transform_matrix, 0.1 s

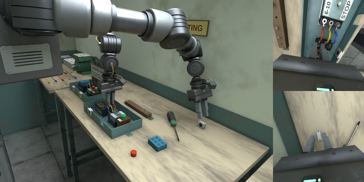R 641 -384 885, -3 -34 -94, -99 10 0, 28. L 384 -33 881, 0 1 -100, -100 7 0, 11. Camera -48 -738 1272, 60 71 -36, 77 -64 2
right matrix: -0.097 -0.995 -0.033 0.641 -0.933 0.103 -0.344 -0.384 0.346 -0.002 -0.938 0.885; gripper: 0.028
left matrix: -0.072 -0.997 -0.002 0.384 -0.997 0.072 0.008 -0.033 -0.008 0.003 -1.000 0.881; gripper: 0.011

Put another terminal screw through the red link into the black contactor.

left matrix: -0.071 -0.997 -0.002 0.384 -0.997 0.071 0.006 -0.033 -0.006 0.002 -1.000 0.882; gripper: 0.023
